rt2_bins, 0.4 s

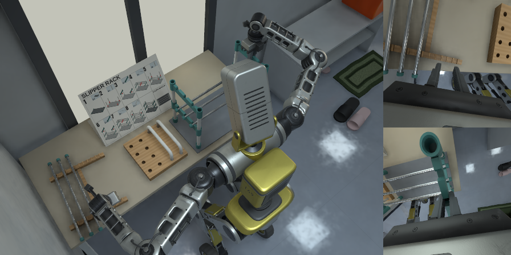R 418 -369 313, -1 0 -100, 0 -100 0, 12. L 297 507 111, 32 -18 -93, -12 -98 15, 30. Base. Camera -345 567 1573, 42 -32 -85, -61 -79 0

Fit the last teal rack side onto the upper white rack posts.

0 128 128 123 128 126 128 255 128 128 128 128 128 128 186 128 128 128
